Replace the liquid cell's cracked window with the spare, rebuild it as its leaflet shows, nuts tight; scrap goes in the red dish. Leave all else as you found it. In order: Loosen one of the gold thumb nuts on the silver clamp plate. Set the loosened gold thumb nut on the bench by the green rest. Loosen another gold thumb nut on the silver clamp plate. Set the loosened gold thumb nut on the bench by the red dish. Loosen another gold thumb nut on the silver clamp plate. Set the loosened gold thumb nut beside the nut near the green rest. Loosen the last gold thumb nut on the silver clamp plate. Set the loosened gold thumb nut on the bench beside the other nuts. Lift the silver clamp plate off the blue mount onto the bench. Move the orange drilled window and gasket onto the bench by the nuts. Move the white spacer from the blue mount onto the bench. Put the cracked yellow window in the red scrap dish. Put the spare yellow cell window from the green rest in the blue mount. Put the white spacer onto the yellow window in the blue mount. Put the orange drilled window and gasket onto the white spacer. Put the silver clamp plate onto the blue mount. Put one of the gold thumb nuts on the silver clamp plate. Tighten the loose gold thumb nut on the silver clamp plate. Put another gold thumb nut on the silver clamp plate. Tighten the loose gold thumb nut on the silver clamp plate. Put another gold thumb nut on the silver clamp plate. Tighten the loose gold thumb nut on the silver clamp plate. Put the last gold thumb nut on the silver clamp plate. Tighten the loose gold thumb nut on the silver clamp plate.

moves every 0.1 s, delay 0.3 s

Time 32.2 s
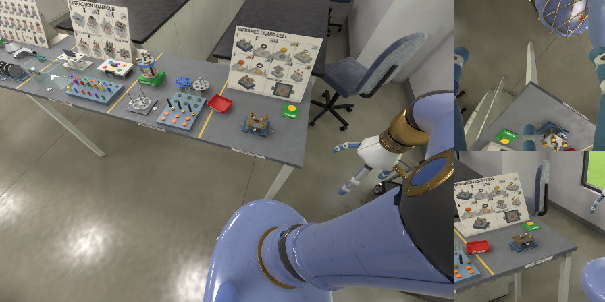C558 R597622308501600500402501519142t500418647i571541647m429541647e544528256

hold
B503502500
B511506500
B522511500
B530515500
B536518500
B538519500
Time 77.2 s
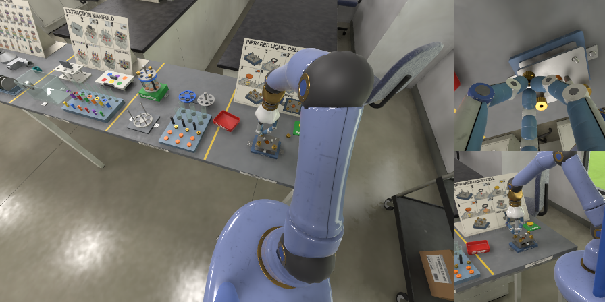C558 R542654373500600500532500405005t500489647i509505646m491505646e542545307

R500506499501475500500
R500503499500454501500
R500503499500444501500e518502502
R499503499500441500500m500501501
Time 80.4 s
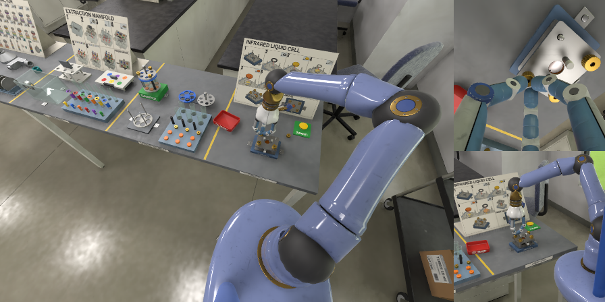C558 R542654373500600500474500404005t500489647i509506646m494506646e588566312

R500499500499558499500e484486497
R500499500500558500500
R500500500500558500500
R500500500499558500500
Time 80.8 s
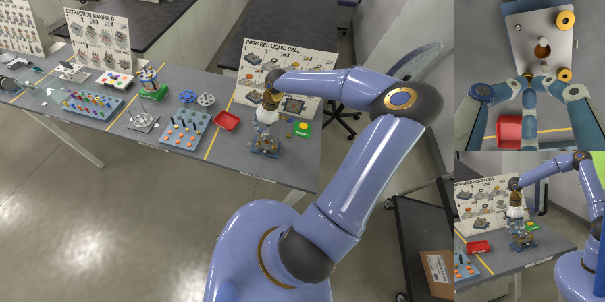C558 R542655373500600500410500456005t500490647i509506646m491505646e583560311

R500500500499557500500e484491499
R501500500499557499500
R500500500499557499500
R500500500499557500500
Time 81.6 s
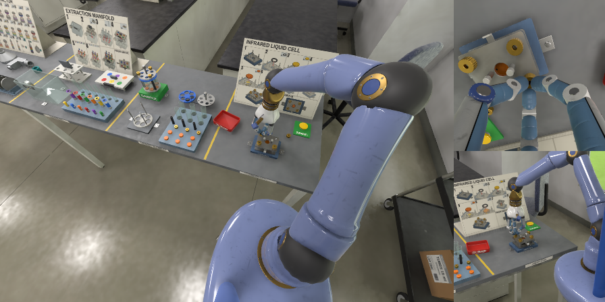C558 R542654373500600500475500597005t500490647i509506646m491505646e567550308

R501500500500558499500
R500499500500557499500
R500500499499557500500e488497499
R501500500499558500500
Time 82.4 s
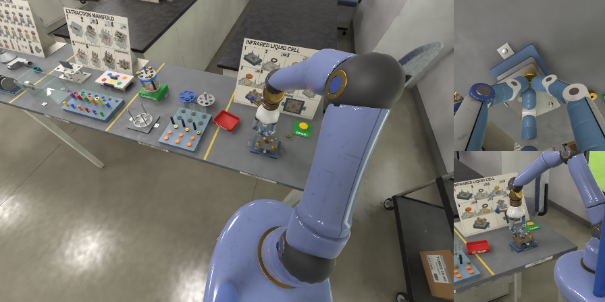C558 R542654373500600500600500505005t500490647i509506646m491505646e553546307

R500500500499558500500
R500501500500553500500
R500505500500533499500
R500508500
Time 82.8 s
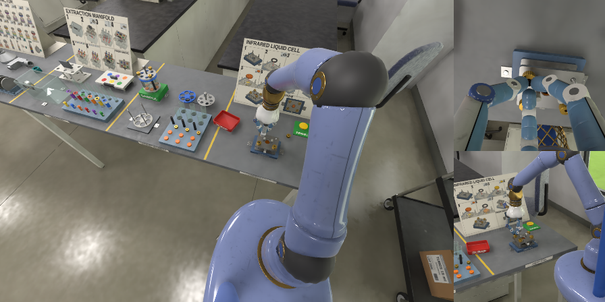C558 R542654373500600500567500426005t500490647i509506646m491505646e547545307

R500506500500501500500
R500503499500500500500
Rt500499500i500499500
hold
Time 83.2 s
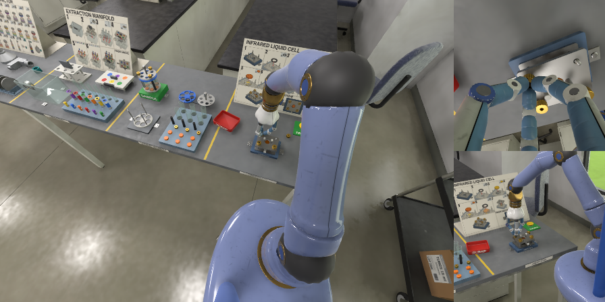C558 R542656373500600500533500405005t500490646i509506646m490505646e543546308

R500503499499495500500t500498501
R500503500500475500500m500500501
R500503500500453500500
R500503499500443500500i501499501
R500503499500441501500e519503502
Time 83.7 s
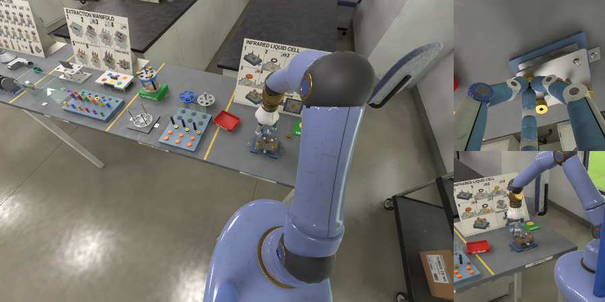C558 R542656373500600500534500406005t500490646i509505646m490505646e543546308

R499503499500441501500
R499503500500441500500m500501500
R499503499500440500500
R499503499500441501500t500498501
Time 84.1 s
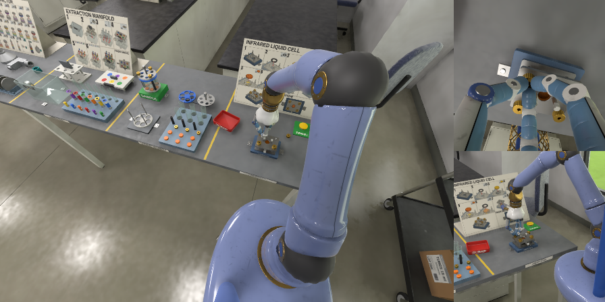C558 R543656373500600501590500457005t500490646i509505647m491505647e549546308

R499503499500441501500e520506503
R499503499499440501500i500497500
R499503499499441500500i501497500
R499503498500441500500i501496500
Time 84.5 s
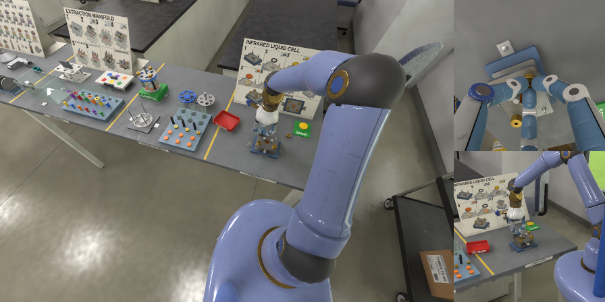C558 R542656374500600501590499543005t500490646i509507647m491505647e555547308

R499503498500441501500t500499501i501496500
R500503498500441501500i501495500m500499500
R500503499500440500500t500501500e521511504
R500503498500441500500i502494500
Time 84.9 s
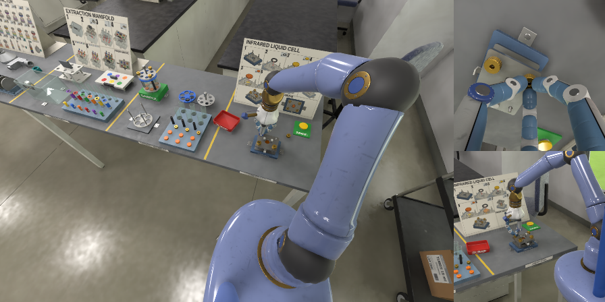C558 R542656374501600501524499597007t500489647i509507647m491506647e563549309

R500503498499441500500t500501499
R500503499499441500500t500501499m501499500
R500503499500441501500t500501499
R500502499500441501500m503500500e521515503
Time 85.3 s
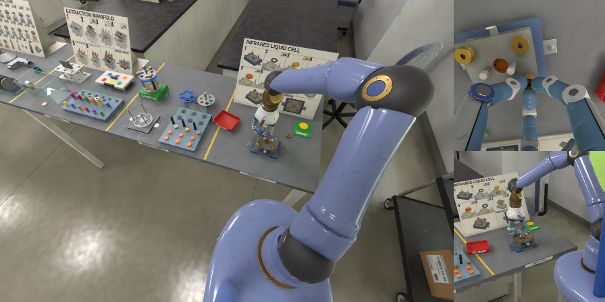C558 R542656374500600501440499580007t500488647i508507647m490506647e571552309

R500502499500441500500
R500502499501441500500i499502500
R500502499501441500500i499503500m504502499
R501502499500441500500e518519504
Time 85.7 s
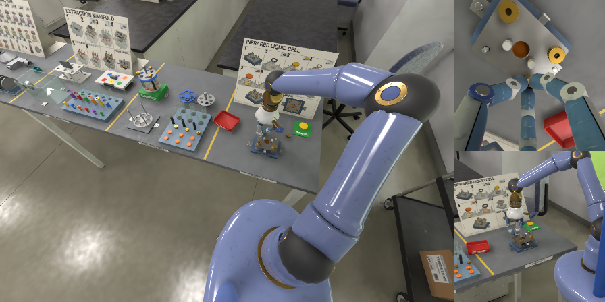C558 R542656373500600500400500503006t500489646i510502647m489504647e579557310

R501502500500441500500i499503500m504503499
R500501500500445501500
R500497500500466501500m504503500
R500493500500492500500
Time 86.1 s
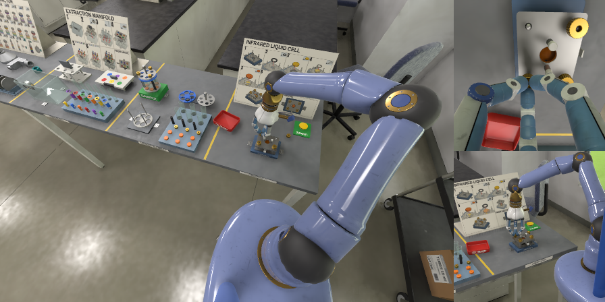C558 R542656373500600500434500425005t500489646i509504647m490504647e586563311

R500493500500522499500m502500500
R500497500500546500500m498499500e491487497
R500500500500555500500
R501500500499557500500m498499500
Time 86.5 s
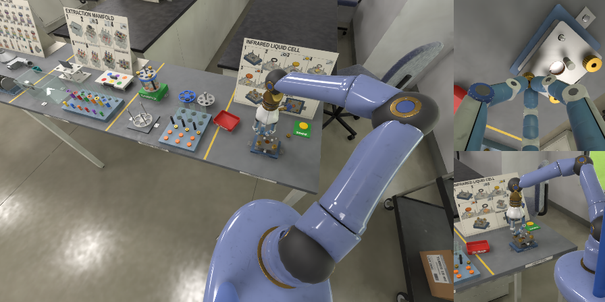C558 R542655373500600500478500402005t500490646i509506647m493507647e589567312

R500499500499558500500i500499500
R500500500499558499500e485488498
R500500500499558499500
R500500500499557500500
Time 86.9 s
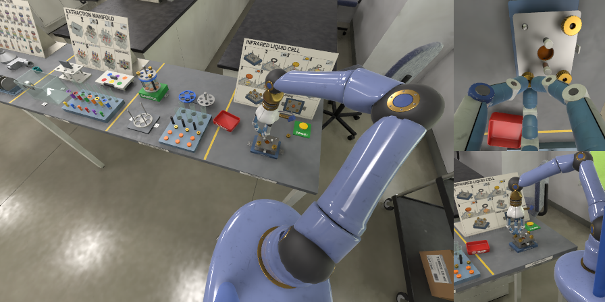C558 R542654373500600500416500446005t500490646i509506647m492506647e583560310

R500499500500557500500
R500499500500558500500
R500500500499558500500e484492498
R500500500499557500500
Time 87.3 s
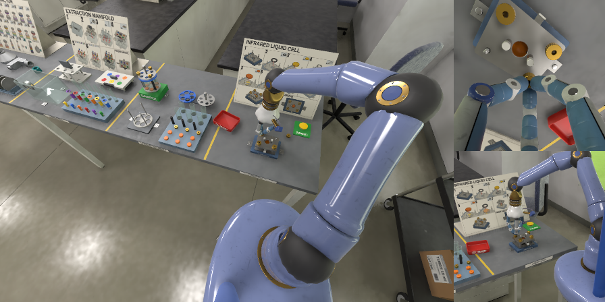C558 R542654373500600500405500531005t500490646i509505647m491505647e576555309

R500500500499557499500
R500500499499557499500
R500500500500558500500e486494499
R500500500500558500500
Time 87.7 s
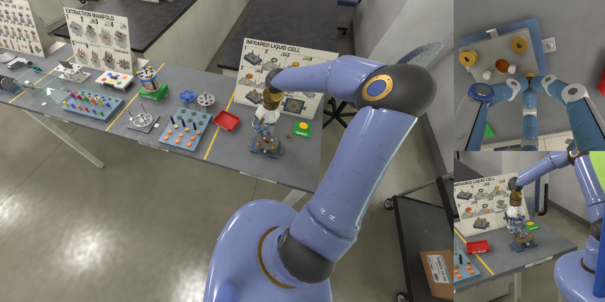C558 R542654373500600500464500593005t500490646i509505647m491505647e568550308

R500500500499557500500
R500500500499558499500
R501499500500558499500
R500499500500557499500e488497499
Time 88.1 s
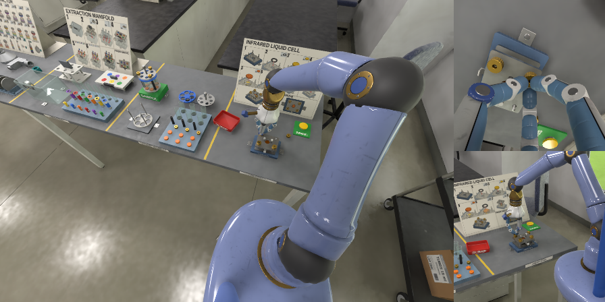C558 R542654373500600500550500587005t500490646i509505647m491505647e561547308

R500500500500557500500
R500500500500558500500
R500500500499557499500
R500500500499557499500
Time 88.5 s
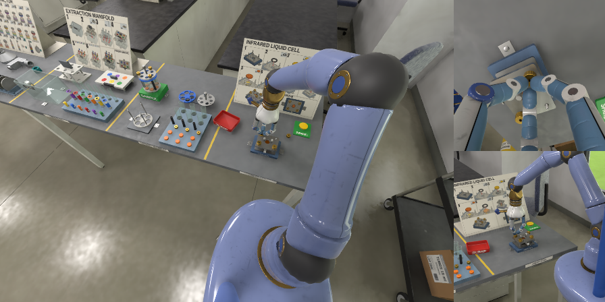C558 R542654373500600500599500516005t500490646i509505647m491505647e554546307

R500500500500557500500
R500500499500553500500
R500505499500533499500
R500508500500511499500
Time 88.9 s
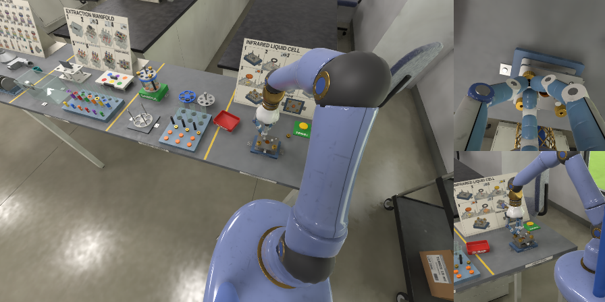C558 R542654373500600500575500434005t500490646i509505647m491505647e547545307

R500506500
Ri501501501
R499504500i502501501
hold
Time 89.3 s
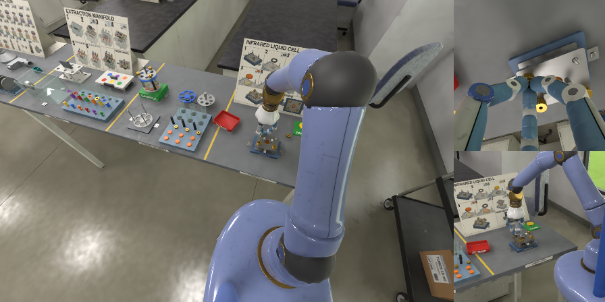C558 R542656373500600501532500405004t500489646i508505646m491505647e543545307

R499504500499496501500i503501502
R499504500499475501500e511502503
R499504500500453500500m499500500e516502502
R499504500501443501500i504501503
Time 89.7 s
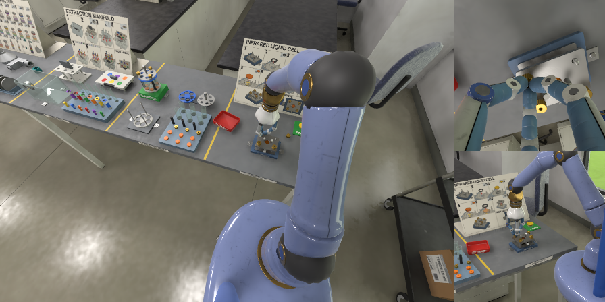C558 R542656373500600501533500406004t500489646i508505645m491506647e543545308

R499504500500441501500
R499504500500440501500i505500503
R498504500500440501500
R499504499500441501500i506499503
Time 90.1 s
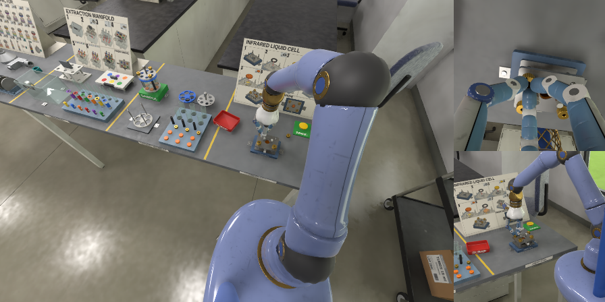C558 R543656373500600501585500447005t500489646i507506645m491505647e548546308

R499504499500441501500i506499503
R499504499500441501500i507498503e520506503
R498504499499440500500e521508504
R498504499499440500500i507497503
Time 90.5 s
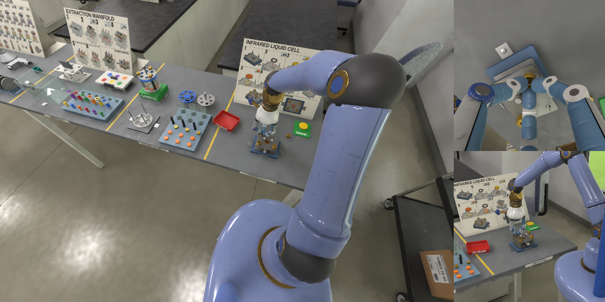C558 R543656374500600501595499533005t500489646i508507646m490505647e554546308

R499504499499441501500
R500504499500441501500
R500504499500441501500i508497504
R499504498500441500500i509497504
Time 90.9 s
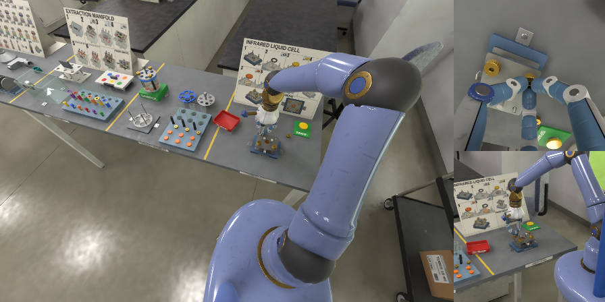C558 R542655374500600501534499594005t500489646i507507646m490505647e562548308

R500503498500441500500m501500500e520512504
R500503498500440500500i511497504
R501503499500441500500
R500503499500441500500i512498504
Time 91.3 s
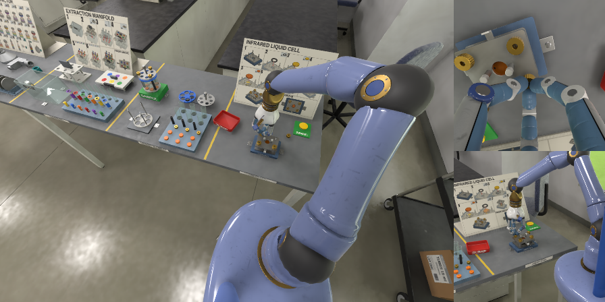C558 R542656373500600501449499586004t500489646i506505646m490506647e569551309

R500503499500441500500i512499504e519515504
R501503499501441500500i513500504
R502503499501441500500i513502505
R501503499501441500500i513502505
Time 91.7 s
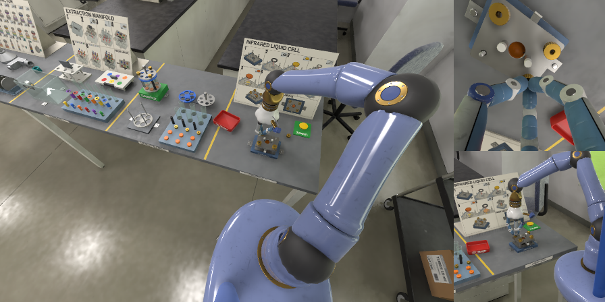C558 R542656373499600500401499515003t500489646i507503646m491506647e577556310

R501503500501441500500i514503505e517519505
R501503500501441500500
R502502500501445500500t500501500i513505505
R502498500500465500500
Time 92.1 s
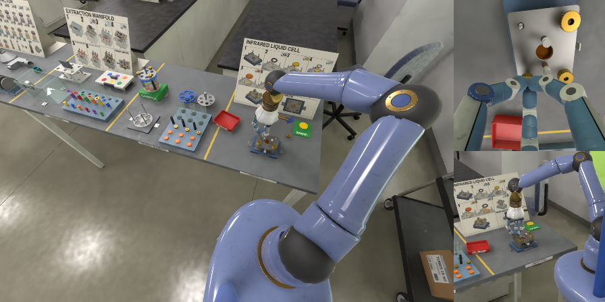C558 R542656373500600500426500433004t500489647i508502646m491506647e584562311

R501494500500491500500i512506505
R501495500500522500500i501503501e497493497
R500497500500547499500i492500497e491487497
R500499500500557499500i490498496
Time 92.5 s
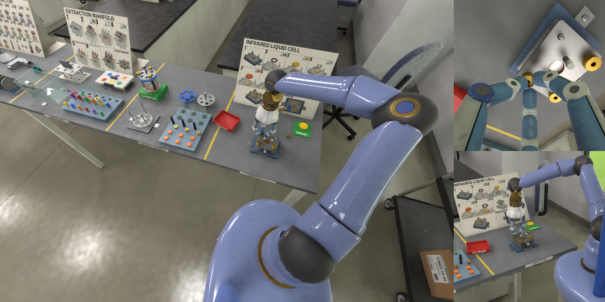C558 R542655373500600499479499402011t500489647i517505650m491506647e589568312

R500500500500558500500
R500499500499558500500
R500499501499558500500e484487498
R500500501499559500500i499500500
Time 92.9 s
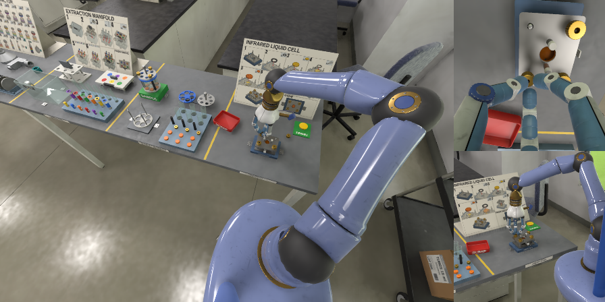C558 R542654373500600500422500438007t500490647i512506647m491506647e586563311

R500500500499559500500
R500499500499558499500e483489497
R500500500499558499500
R500500500499558500500
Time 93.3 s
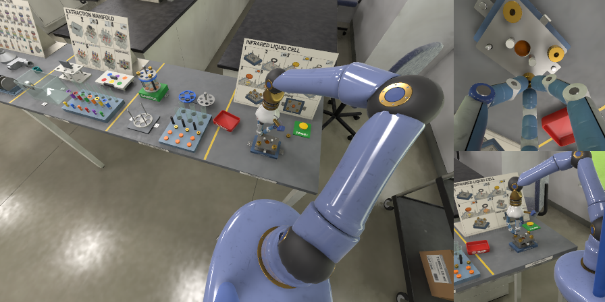C558 R542654373500600500403500523006t500490647i510505647m491506647e578556310

R500500500500558500500
R501500500500558499500e484492498
R500500500499558499500
R500500500499559500500
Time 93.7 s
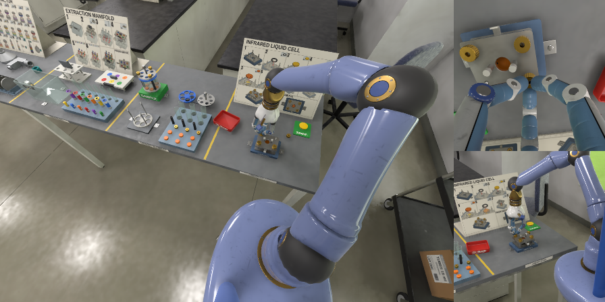C558 R542654373500600500457500590005t500490647i509505647m491506647e570551309

R500500500500559500500
R500499499500558499500
R500499500499558499500e487496499
R500500500499558500500
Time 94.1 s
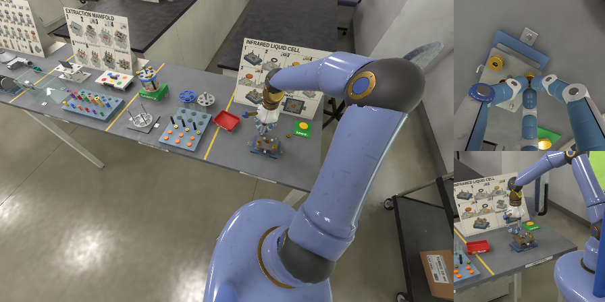C558 R542654373500600500544500590005t500490647i509505647m491506647e563548308

R501502500500554500500
R500505499500533499500
R500507500
R501506500500502500500
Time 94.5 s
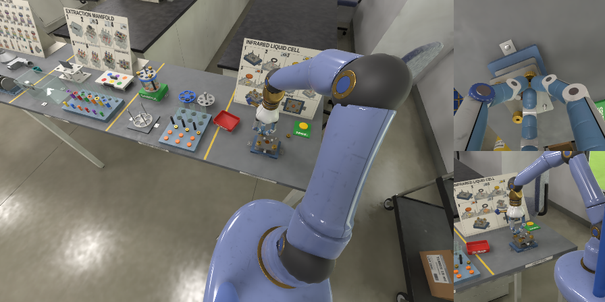C558 R542654373500600500597500523005t500490647i509505647m491506647e556546307

R500504499
hold
Ri502502502
R499504499500495500500
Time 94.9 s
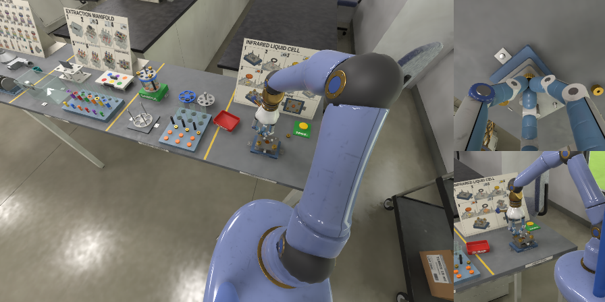C558 R542656374500600501600500503004t500490647i508504645m491505647e554546308

R499504499500474500500
R500504499499452500500i503502503
R500504499499443501500
R499503499500440501500i505501503e521506503
R500503499500440501500
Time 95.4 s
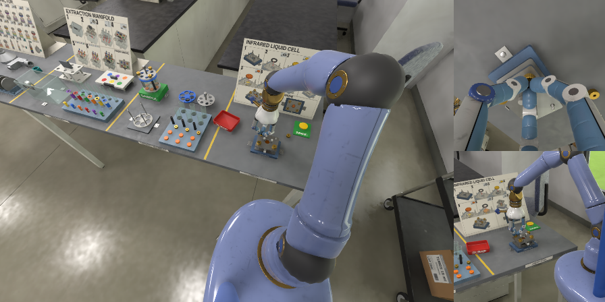C558 R542655374500600501598499519004t500490647i507505645m491505647e554546308

R500504499500440500500i506500503
R499504499500440500500i507500503
R499503499500440500500
R500503499500440500500i508499504e521512504
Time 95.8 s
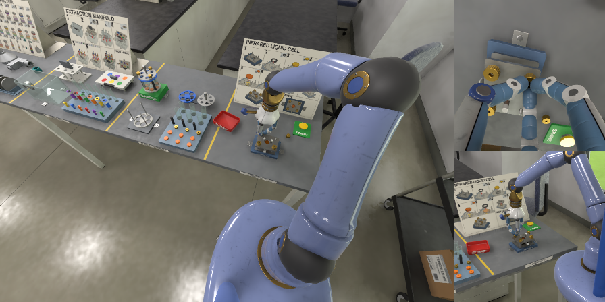C558 R542656374500600501548499588004t500490647i507506646m491506647e562548309

R500503499499440500500i509499504
R500503499499440500500i510498504
R500503499500440501500
R500503498500440501500i511499504
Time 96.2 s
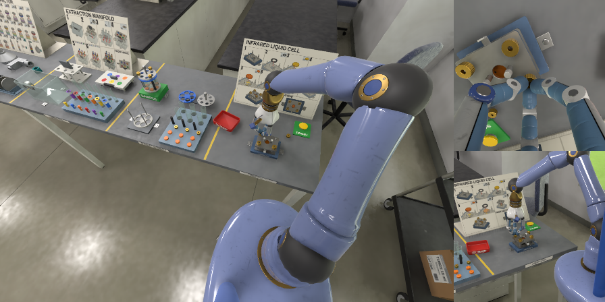C558 R542656374500600501462499592004t500490647i506507646m491506647e570551309

R500503498501440500500i512499504e520515503
R500503499501440500500i512499504
R501503499500440500500i513500505
R501503499500440500500
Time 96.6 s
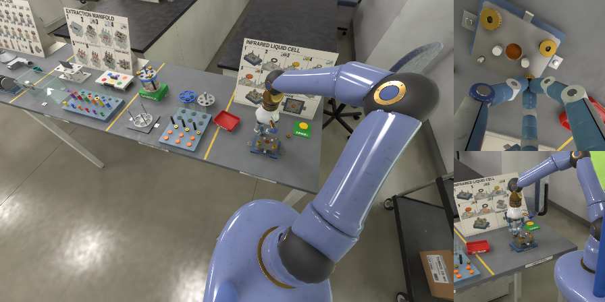C558 R542656374499600500404499528004t500490647i506505646m491506647e577556310

R501503500501440500500i513502505
R501503500501440500500e517519504
R501502500501445500500i511504504
R501498500500465501500i510505504
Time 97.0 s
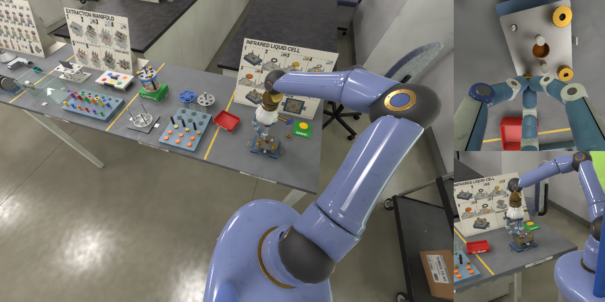C558 R542656373500600500419500442005t500489647i509502646m491506647e585562311

R501495500500487500500
R500494500i496501499
R500497500i491499497
Ri491499497
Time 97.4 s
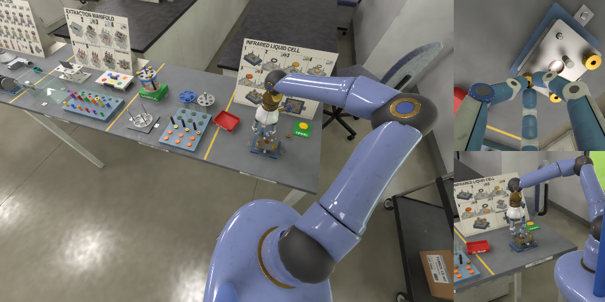C558 R542655373500600500479500402010t500489647i517505649m491506647e590569312

hold
R500499500500503500500t500497500i500501499m498501500
R500498500500522500500t500492500i506504499m493504500
R500497500500542500500t500490500i508504500m491505500e492488496
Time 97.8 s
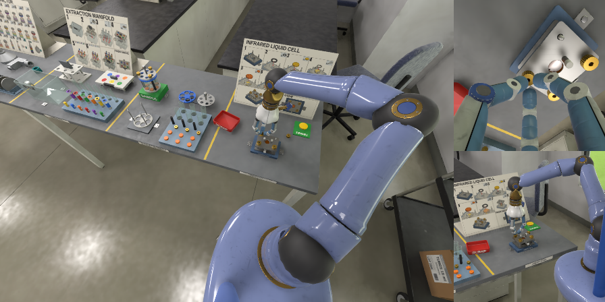C558 R542654373500600500481500402007t500489647i512506648m491506647e590568312

R500497500499552500500t500493500
R500498500499555500500i503502500m496502500
R500499500499555499500
R500500500499555499500e486487497
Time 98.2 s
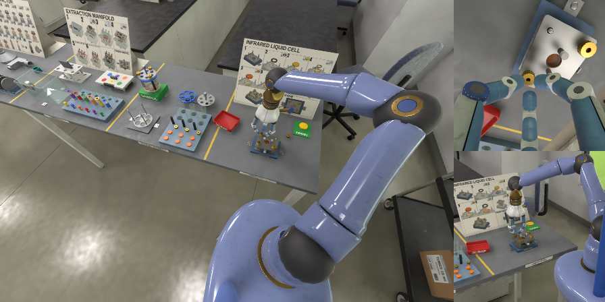C558 R542653373500600500450500413018t500483647i514508647m486508647e588565311

R500500500500556500500
R500501500500556500500
R500502500499555500500
R500504500499551500500e487493500
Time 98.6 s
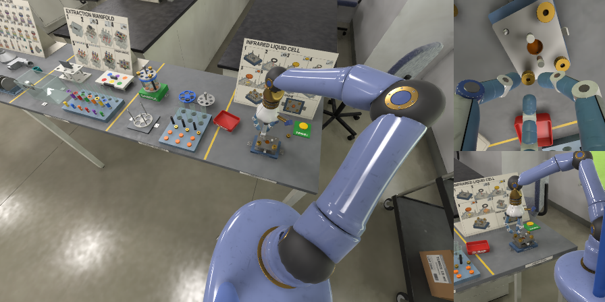C558 R542653373500600500402500480025t500480647i517510647m482510647e581558310

R500510500499531500500
R500515500500510500500
R500511500
R500503499500500500500
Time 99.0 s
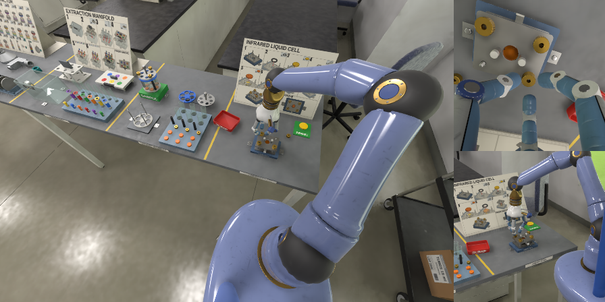C558 R542654373500600500419500559025t500480647i517510647m482510647e574553309

hold
hold
Rt500503500i498499500m502499500
Rt500505500i496497500m504497500
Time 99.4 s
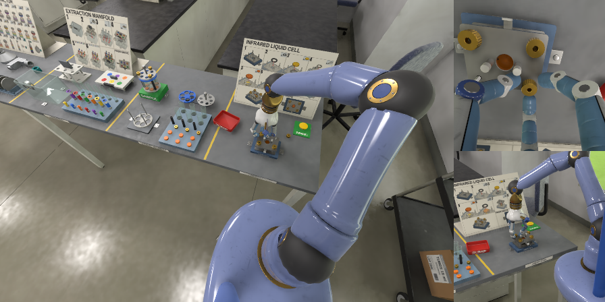C558 R542658373500600500425500566025t500480647i517510647m482510647e574555311

Rt500505500
Rt500505500i496497500m504497500
Rt500505500i495498500m500500499
Rt500500499i495498500
Rt500503498i496498498m506497498
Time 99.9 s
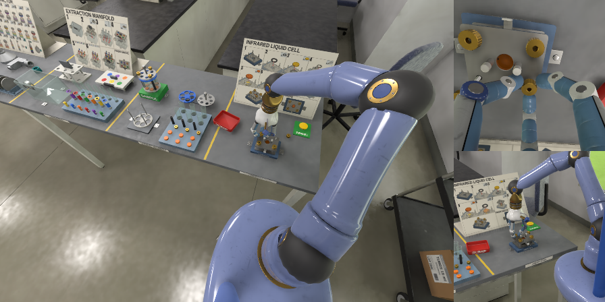C558 R542658373500600500425500566018t500484647i515508647m484509647e574555310

Rt500507496i493495495m512493495
Rt500509496i492494494m513493494
hold
R500500500i491496495m510493495
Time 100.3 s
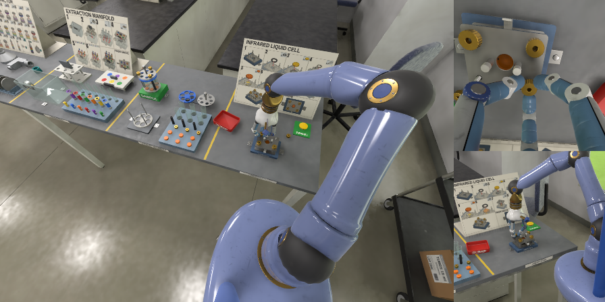C558 R542658373500600500425500566016t500485647i512507647m484509647e574555310

hold
Ri490497495
R500500500500497500500
R500500500500483500500
